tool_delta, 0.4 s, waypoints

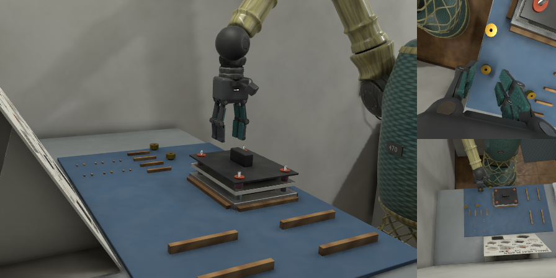R 62 267 1131, 0 100 0, -88 0 -47, 50. Base. Camera 342, 1 24 97, 100 -3 0

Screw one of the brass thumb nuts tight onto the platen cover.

R501499544500500500486 B500500500
